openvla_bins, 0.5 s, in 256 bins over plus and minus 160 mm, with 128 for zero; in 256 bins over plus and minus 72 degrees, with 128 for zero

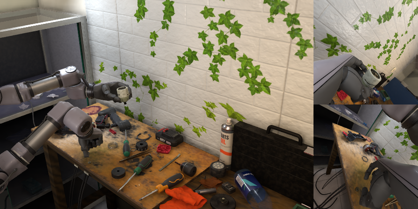R -262 188 1300, 3 91 42, 8 -43 90, 10, tips 15 29 108, 22 64 110, 5 43 74, -11 40 66, -27 38 60. L -127 -31 1286, 63 43 -65, -78 36 -52, 32, tips 15 -21 124, 23 -72 125, 5 -65 126, -12 -43 56, -28 -40 51. Base. Camera 1462, -3 -90 -43

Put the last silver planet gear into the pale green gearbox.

129 156 141 129 128 128 26 128 128 128 128 128 128 128 128 128 128 128 128 128 128 128 128 128 128 128 128 128 47 128 128 128 128 128 128 128 128 128 128 128 128 128 128 128 128 128 128
